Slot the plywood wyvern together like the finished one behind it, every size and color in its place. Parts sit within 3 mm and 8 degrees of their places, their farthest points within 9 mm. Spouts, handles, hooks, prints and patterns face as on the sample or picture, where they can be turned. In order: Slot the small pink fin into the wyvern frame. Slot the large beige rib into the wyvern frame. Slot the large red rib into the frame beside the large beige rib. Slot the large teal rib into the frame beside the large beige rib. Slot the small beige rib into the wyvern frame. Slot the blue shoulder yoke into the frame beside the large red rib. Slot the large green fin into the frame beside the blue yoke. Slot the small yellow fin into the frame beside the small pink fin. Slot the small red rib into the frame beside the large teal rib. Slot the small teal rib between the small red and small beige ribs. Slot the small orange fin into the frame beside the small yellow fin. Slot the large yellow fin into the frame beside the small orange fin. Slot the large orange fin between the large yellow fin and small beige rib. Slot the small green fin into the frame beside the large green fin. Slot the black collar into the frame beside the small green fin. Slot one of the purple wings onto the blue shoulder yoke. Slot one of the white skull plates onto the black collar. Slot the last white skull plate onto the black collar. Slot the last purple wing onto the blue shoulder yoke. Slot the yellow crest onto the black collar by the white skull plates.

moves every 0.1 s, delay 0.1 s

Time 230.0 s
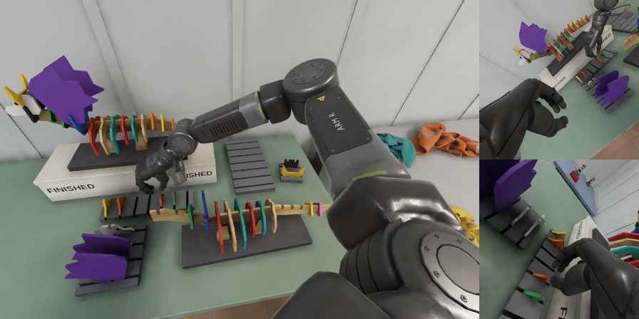C543 R440632356491598515402494481012t515533624i524560625m507560625r490540566l479539560e536550349 L391576279500600506501506400013t515467624i524440626m506440625r490460566l478461559e377570187 E460541

R502513499
hold
hold
R501499500
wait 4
R502499499
hold
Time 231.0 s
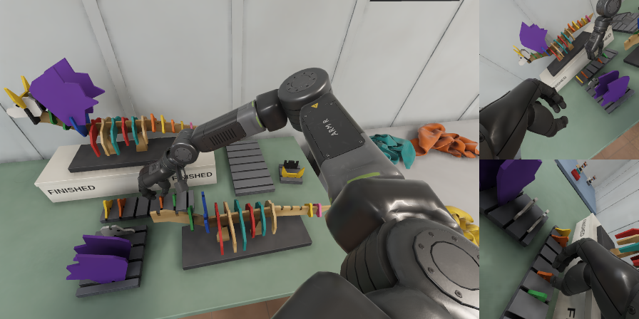C543 R440636356491598515402494481012t515533624i524560625m507560625r490540566l479539560e535552349 L391577280500600506501506400013t515467624i524440626m506440625r490460566l478461559e377570187 E460541

hold
R501498499
hold
hold
R501506500501501500500
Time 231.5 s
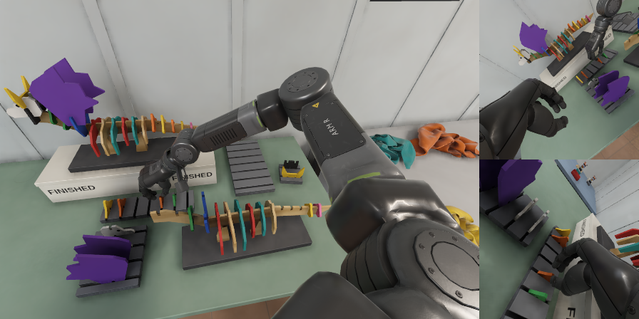C543 R440636356491598515402494481012t515533624i524560625m507560625r490540566l479539560e535552349 L391577280500600506501506400013t515467624i524440626m506440625r490460566l478461559e377570187 E460541

R502512500501501501500
R502514500
R501512500t500503500i500498500m500497500
R500508499t500505500i500496500m500495500
R500504500t500505500m500495500
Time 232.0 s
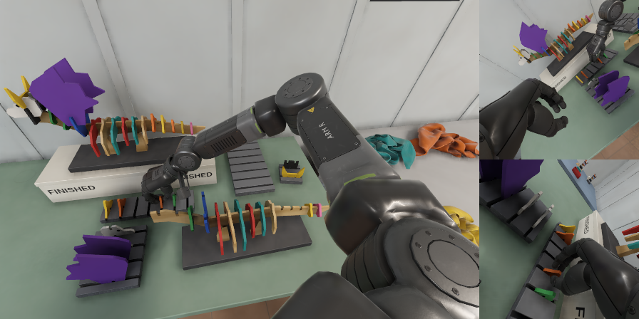C543 R440642356491598516402494481008t515535625i524559625m507558626r490540566l479539560e534555349 L391577280500600506501506400013t515467624i524440626m506440625r490460566l478461559e377570187 E460541

R501500500t500505500i500496500m500494500
R501497499i500496500m500494500
R501494499t500500499i500496500m500499499
R501489499t500504499i500499500m499497499
R501478500t501514496i499497499m499494497r500500499l500501499e504486500
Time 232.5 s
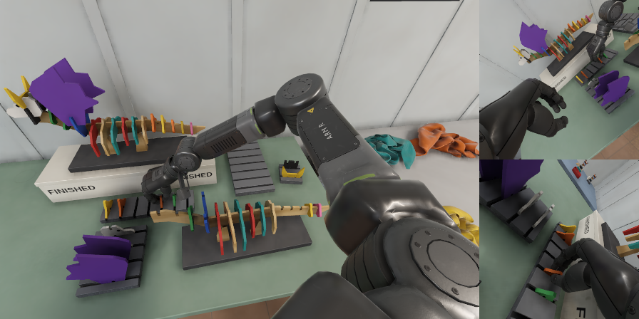C543 R440640356491598516402494481004t515536625i524554626m507555626r490540566l479539560e535554349 L391577280500600506501506400013t515467624i524440626m506440625r490460566l478461559e377570187 E460541

R501467500t503523492i498493497m499490496r500500497l501500497
R503458499t503528488i497489495m499487493
R506456498i497488494r500500497l501501497
R512458497i498487494m498486492r500500497l501500497e520478497
R520463495
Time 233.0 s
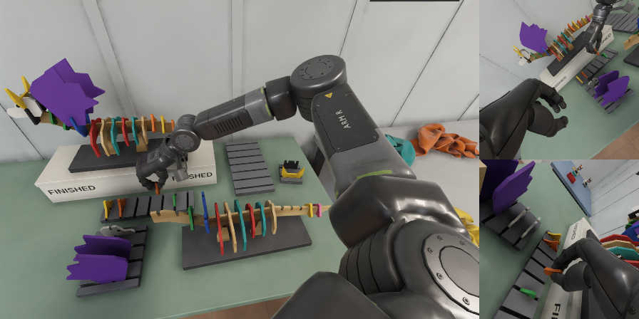C543 R443621356490598516402494481000t515539624i523555625m508554626r490540562l479540556e542543349 L391577280500600506501506400013t515467624i524440626m506440625r490460566l478461559e377570187 E460541

R529468494i498488495r500500497l500500498
R536473493500499499500
R542478492r500500497l500500498
R548483491
R553488490r499501498l500501498
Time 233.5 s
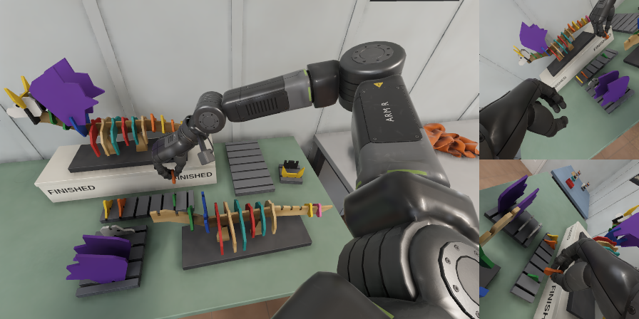C543 R462607353491598517402494481000t515539624i524555625m506554626r491540558l479539553e564539345 L391577280500600506501506400013t515467624i524440626m506440625r490460566l478461559e377570187 E460541

R556490489
R556492489
R555493489500499500500r500501499l500501499
R555493489
R555493489
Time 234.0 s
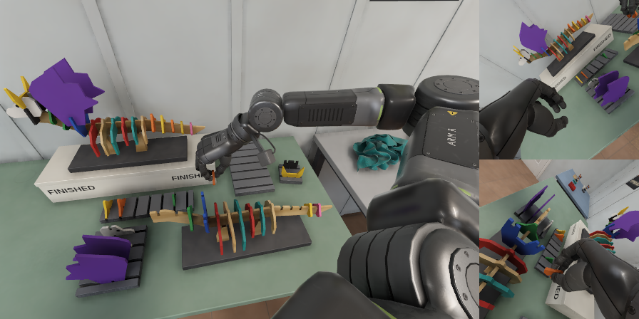C543 R491603347490598517402493480000t515539624i524555625m506554626r490541557l478541551e594551330 L391577280500600506501506400013t515467624i524440626m506440625r490460566l478461559e376570188 E460541

R555493489r500501499l500501499
R555493489
R556493489
R556494490499499499500e525533449
R555495490e518533450
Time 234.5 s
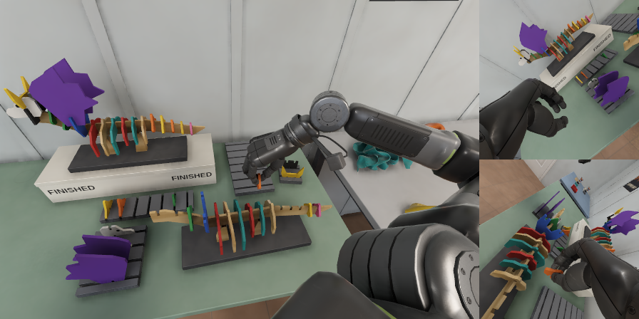C543 R520600342489598517402493479000t515539624i524555625m506554626r490542556l478542551e613568305 L391577280500600506501506400013t515467624i524440626m506440625r490460566l478461559e376570188 E460541

R553498490e513528452
R547505492t502525489r500501500e509521457
R539513493e505514464
R526522496e503511471
R516529498e501508479
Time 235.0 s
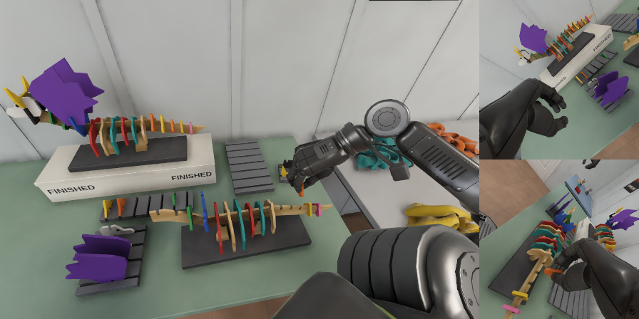C543 R542605338490598516402493479000t515539624i524555625m506554626r490543556l478542550e617580283 L391577280500600506501506400013t515467624i524440626m506440625r490460566l478461559e376570188 E460541

R507528500e500505488
R502521500e500503493
R499511500
hold
hold
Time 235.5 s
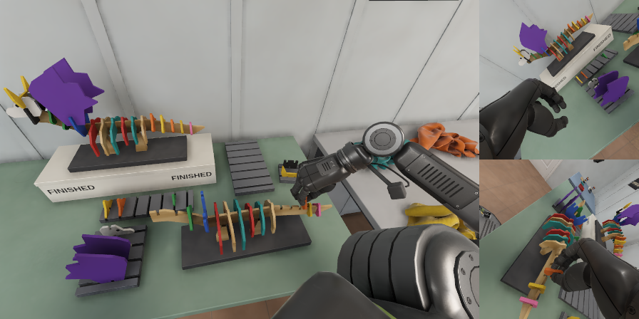C543 R544614337490598516402494479000t515539624i524555625m506554626r490543556l478542550e618581279 L391576280499600506501506400013t515467624i524440626m506440625r490460566l478461559e376570188 E460541

hold
hold
hold
R497500502
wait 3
R498501500500498500500
